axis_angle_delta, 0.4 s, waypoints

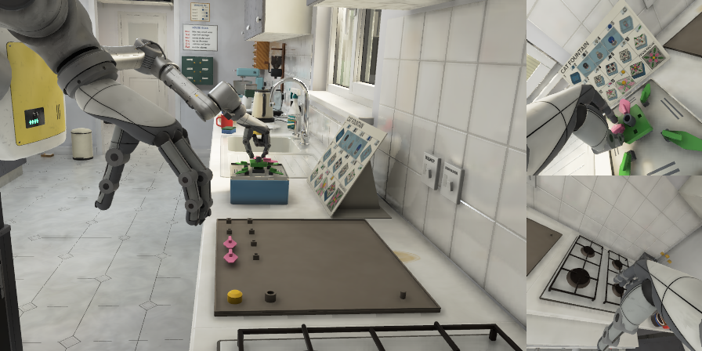R 547 -525 303, 0 0 -100, 98 -18 0, 104, tips 9 -10 133, 25 112 135, 6 113 135, -11 113 131. L 587 521 142, 3 14 -99, -98 -21 -5, 10, tips 15 -31 134, 16 -70 136, 7 -46 75, -11 -44 69. Base. Camera 712 -1043 479, -6 97 -25, 100 7 3

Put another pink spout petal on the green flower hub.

right position: 0.0 0.0 0.0; thumb: 0.0 0.0 0.0; index: 0.0 0.0 0.0; middle: 0.0 0.0 0.0
left position: 0.0 0.0 0.2; gripper: 1.0; thumb: 0.0 0.0 0.0; index: 0.0 0.1 0.0; middle: -0.1 0.0 0.4; ring: 0.0 0.0 0.1
base: 0.0 0.0 0.0
